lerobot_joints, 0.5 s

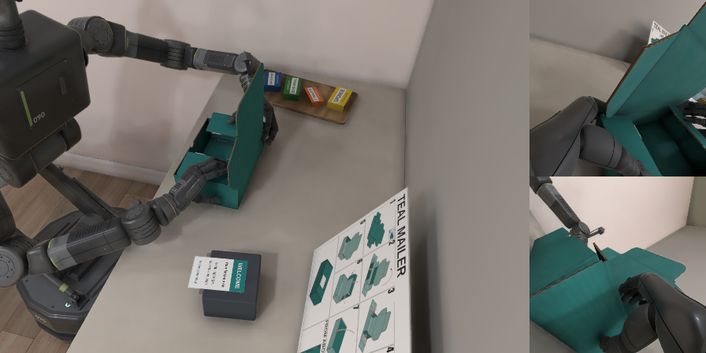R joints 45 20 -40 92 110 -32 -90, 559 62 871, 52 71 -48, -12 61 78, 67, tips 15 6 125, 20 89 126, 4 88 125, -12 88 121, -27 90 109. L joints 27 56 -8 95 105 -56 25, 526 288 865, -3 -89 -46, -100 -2 9, 96, tips 31 12 122, 21 -95 127, 4 -106 125, -12 -107 121, -28 -104 102. Torso joints 189. Base. Camera 978 -587 1674, -29 64 -71, 89 45 4
{"right_j1.pos": 44.6, "right_j2.pos": 20.4, "right_j3.pos": -40.1, "right_j4.pos": 91.5, "right_j5.pos": 110.5, "right_j6.pos": -31.8, "right_j7.pos": -90.5, "right_grip.pos": 70, "right_thumb_x.pos": 15.2, "right_thumb_y.pos": 6.3, "right_thumb_z.pos": 124.7, "right_index_x.pos": 20.5, "right_index_y.pos": 89.1, "right_index_z.pos": 125.6, "right_middle_x.pos": 3.5, "right_middle_y.pos": 87.6, "right_middle_z.pos": 125.3, "right_ring_x.pos": -12.3, "right_ring_y.pos": 88.0, "right_ring_z.pos": 121.2, "right_little_x.pos": -27.5, "right_little_y.pos": 89.8, "right_little_z.pos": 109.0, "left_j1.pos": 26.6, "left_j2.pos": 55.9, "left_j3.pos": -8.0, "left_j4.pos": 94.5, "left_j5.pos": 105.1, "left_j6.pos": -56.0, "left_j7.pos": 25.3, "left_grip.pos": 100, "left_thumb_x.pos": 30.8, "left_thumb_y.pos": 12.0, "left_thumb_z.pos": 121.8, "left_index_x.pos": 21.0, "left_index_y.pos": -95.2, "left_index_z.pos": 126.9, "left_middle_x.pos": 4.5, "left_middle_y.pos": -106.1, "left_middle_z.pos": 125.2, "left_ring_x.pos": -12.5, "left_ring_y.pos": -107.0, "left_ring_z.pos": 121.4, "left_little_x.pos": -27.8, "left_little_y.pos": -104.0, "left_little_z.pos": 102.4, "t1.pos": 189.3, "forward.pos": 0.0, "left.pos": 0.0, "turn_left.pos": 0.0}

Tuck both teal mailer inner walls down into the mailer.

{"right_j1.pos": 44.5, "right_j2.pos": 19.3, "right_j3.pos": -40.1, "right_j4.pos": 90.7, "right_j5.pos": 110.7, "right_j6.pos": -32.0, "right_j7.pos": -90.9, "right_grip.pos": 53, "right_thumb_x.pos": 15.9, "right_thumb_y.pos": 13.5, "right_thumb_z.pos": 124.5, "right_index_x.pos": 20.7, "right_index_y.pos": 87.0, "right_index_z.pos": 125.9, "right_middle_x.pos": 4.5, "right_middle_y.pos": 86.1, "right_middle_z.pos": 125.2, "right_ring_x.pos": -12.3, "right_ring_y.pos": 84.0, "right_ring_z.pos": 121.2, "right_little_x.pos": -27.5, "right_little_y.pos": 85.8, "right_little_z.pos": 109.0, "left_j1.pos": 25.9, "left_j2.pos": 55.3, "left_j3.pos": -7.7, "left_j4.pos": 94.3, "left_j5.pos": 105.0, "left_j6.pos": -55.6, "left_j7.pos": 23.1, "left_grip.pos": 86, "left_thumb_x.pos": 13.6, "left_thumb_y.pos": 7.5, "left_thumb_z.pos": 122.4, "left_index_x.pos": 20.9, "left_index_y.pos": -95.6, "left_index_z.pos": 126.7, "left_middle_x.pos": 3.9, "left_middle_y.pos": -106.2, "left_middle_z.pos": 125.5, "left_ring_x.pos": -12.5, "left_ring_y.pos": -107.0, "left_ring_z.pos": 122.1, "left_little_x.pos": -27.8, "left_little_y.pos": -104.5, "left_little_z.pos": 102.1, "t1.pos": 189.0, "forward.pos": 0.0, "left.pos": 0.0, "turn_left.pos": 0.0}
